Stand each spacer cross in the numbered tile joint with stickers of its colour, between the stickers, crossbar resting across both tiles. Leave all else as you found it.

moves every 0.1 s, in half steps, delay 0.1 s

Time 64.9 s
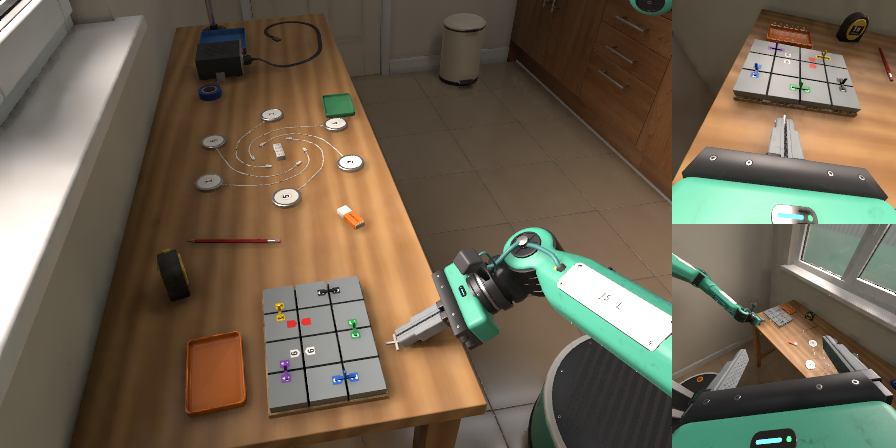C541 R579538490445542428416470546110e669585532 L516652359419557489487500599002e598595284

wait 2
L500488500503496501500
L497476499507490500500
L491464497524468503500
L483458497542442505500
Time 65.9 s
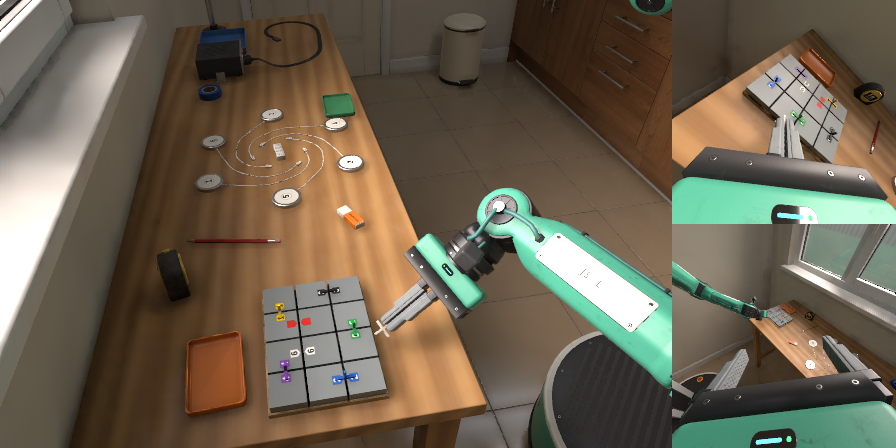C541 R579538490445542428416470546110e669585532 L509642358429562468434457562002e604616305

L473484496556408525500
L471486496552408528500
L471486496550408532500
L473488496545408535500
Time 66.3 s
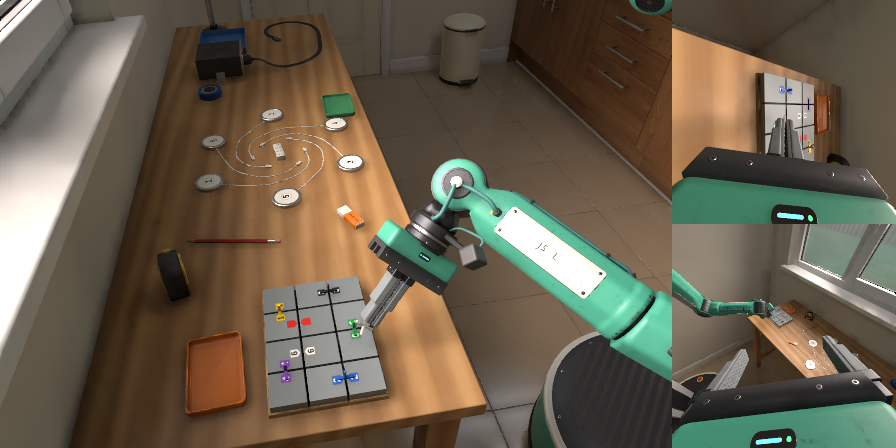C541 R579538490445542428416470546110e669585532 L503639357445568451428432487002e603627332

L473490496542406537500
L471492496538404539500
L471492496535404542500
L472492495530406545500
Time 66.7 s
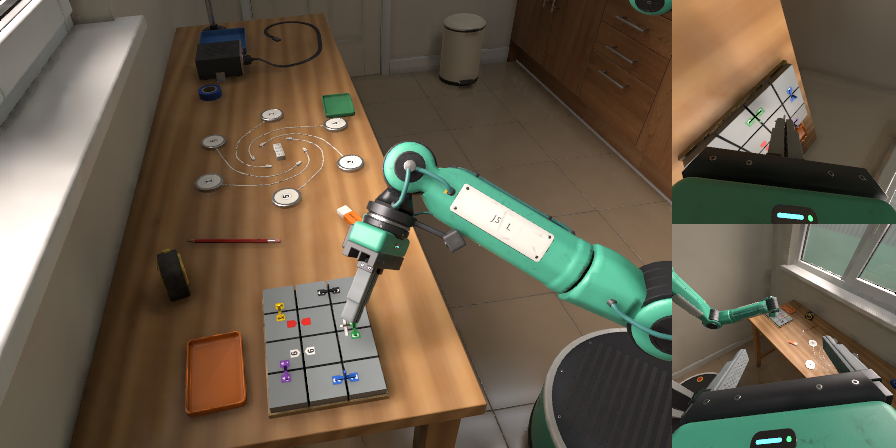C541 R579538491445542428416470546110e669585532 L496637356465573441480433429002e596627358

L472494495526404545500
L472496495524404547500
L471498496521404546500
L471500496517404547500
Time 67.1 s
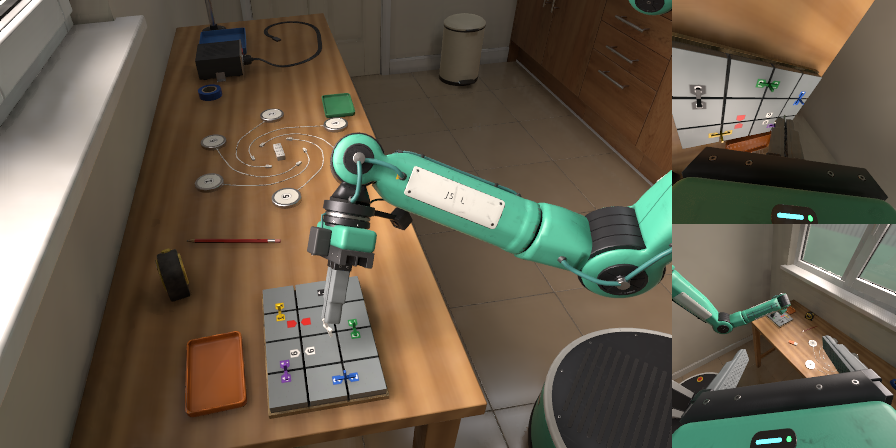C541 R579538491445542428416470546110e669585532 L490637355485577438555454430002e585619375

L471502496512402547500
L472506495511402548500
L475510495507412543500
L481514496505428535500
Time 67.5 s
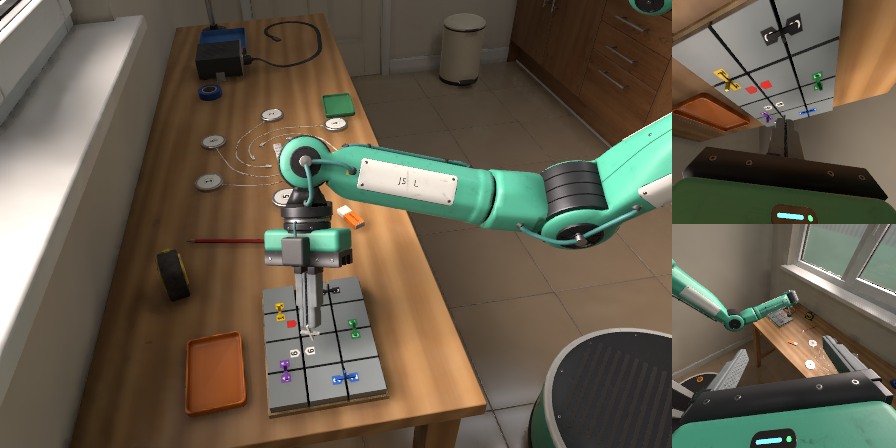C541 R579538491445542428416470546110e669585532 L483639354503581441598486486002e573607383

L489512498503456522500
L498508497499480510500
L502502499499494503500
hold
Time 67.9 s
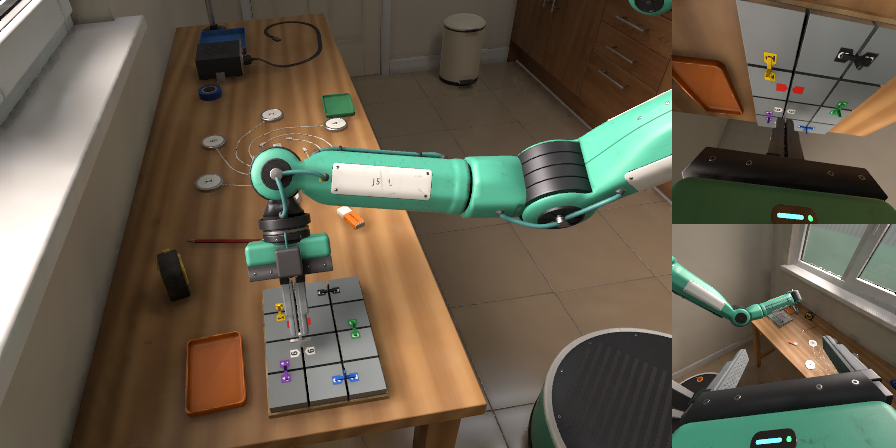C541 R579538490445542428416470546110e670585532 L481642354509582443599500515002e569604384

hold
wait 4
L503500498
L504504495
L504506495
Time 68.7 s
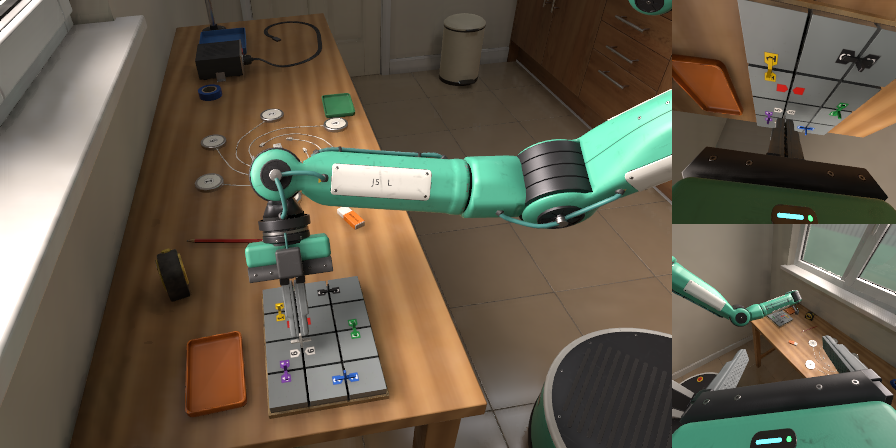C541 R579538491445542428416470546110e669585532 L481642353509582444599500515002e570604384

L503506498
L503504501
L503504501
L502502499
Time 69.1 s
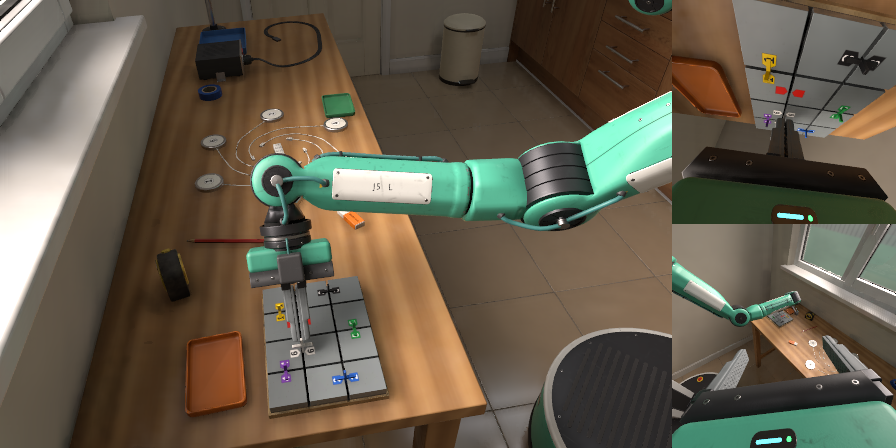C541 R579538490445542428416470546110e669585532 L481644353509582444599500515002e570605384

L502500499
L499500498
hold
L499500498
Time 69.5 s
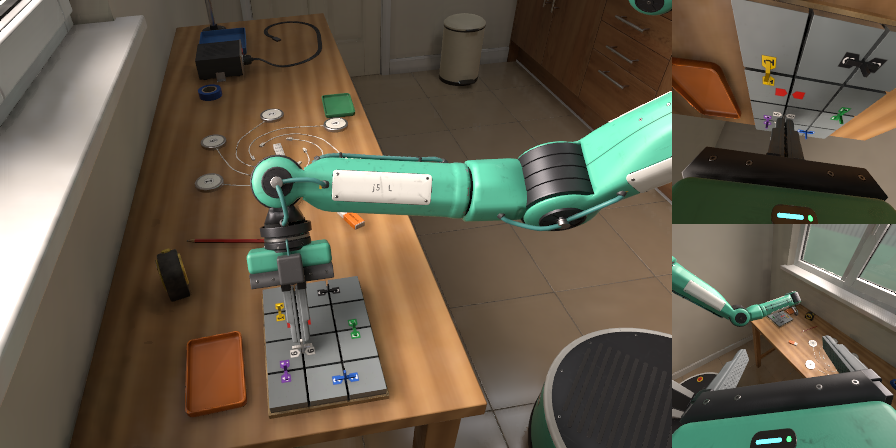C541 R579538491445542428416470546110e670585532 L481644353509582444599500515002e569604383

hold
L500498500
L503500501
L503504501
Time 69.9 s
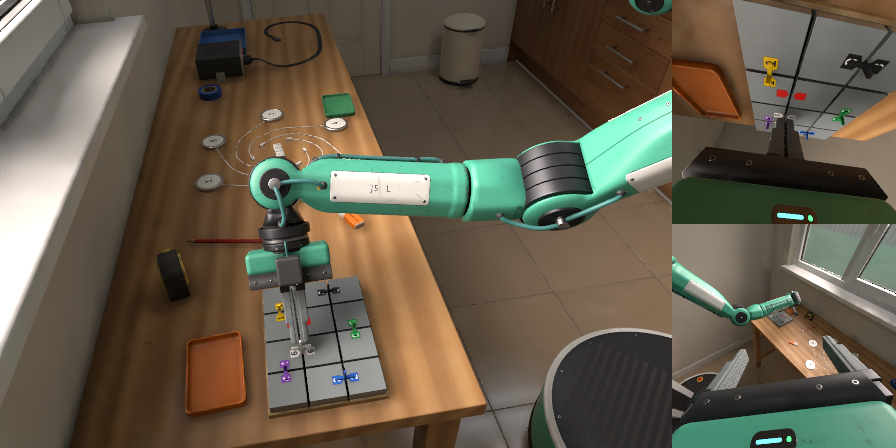C541 R579538491445542428416470546110e669585532 L481645353509582444599500515002e569604383

L503508501
L502508499
L503508498
L502506499
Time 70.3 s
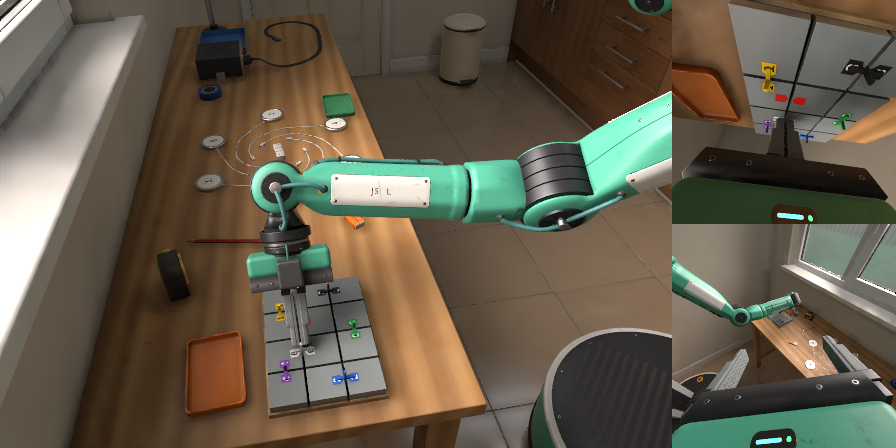C541 R579538491445542428416470546110e669585532 L481647353509582444599500515002e570605383

hold
hold
L502498499501500502512
hold
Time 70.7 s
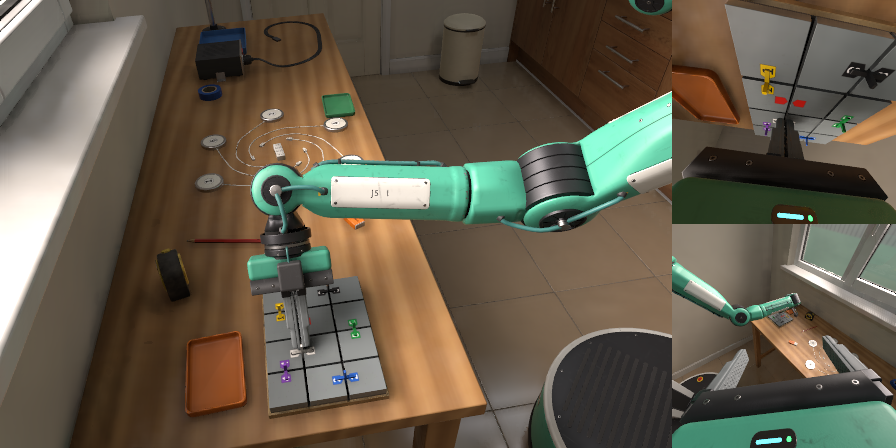C541 R579538491445542428416470546110e669585532 L481647353509582444599500515012e570605383

hold
hold
L503496501
L503486501
L506472501500500500525
